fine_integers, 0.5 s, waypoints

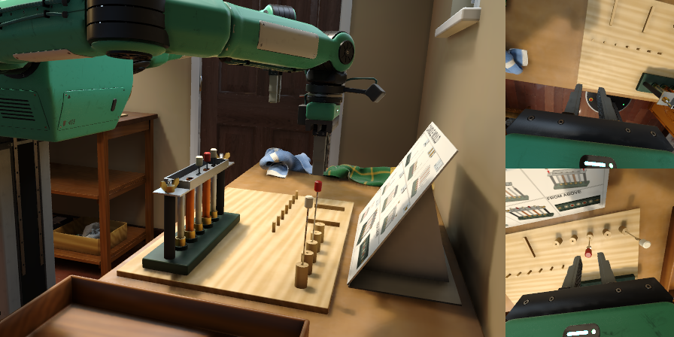R 672 -74 202, 0 0 -100, 0 -100 0, 28. L 482 334 293, 0 0 -100, 1 -100 0, 27. Base. Camera 778 -922 387, -26 94 -22, 96 28 4
67185,-7405,20214,31394,-8,61,2762,48204,33402,29322,31374,98,27,2671,0,0,0

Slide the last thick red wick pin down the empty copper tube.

67221,-7446,16931,31396,-18,70,2762,48248,33401,29288,31378,96,17,2672,4,7,3
